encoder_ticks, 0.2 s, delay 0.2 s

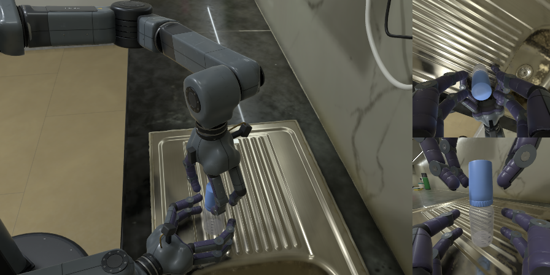R joints 51 5 -72 67 136 -27 1, 629 363 39, 10 99 -9, 99 -10 0, 84, tips 22 -52 176, 22 51 176, -22 51 176, -22 -51 176. L joints 65 65 -58 88 -102 96 0, 630 366 128, 4 0 -100, 94 -34 4, 58, tips 23 39 175, 22 -38 176, -22 -37 175, -22 36 176. Torso joints 646. Camera 945 -70 785, -45 58 -68, 79 61 0
2629,2102,1231,2807,3595,1742,2059,84,22,-52,176,22,51,176,-22,51,176,-22,-51,176,2789,2786,1384,3053,890,3141,2045,58,23,39,175,22,-38,176,-22,-37,175,-22,36,176,646

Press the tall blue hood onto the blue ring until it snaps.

2625,2151,1229,2862,3595,1746,2073,99,22,-59,176,22,60,176,-22,60,176,-22,-60,176,2830,2788,1406,3064,905,3203,2053,74,22,46,175,22,-47,176,-22,-47,175,-22,47,176,646
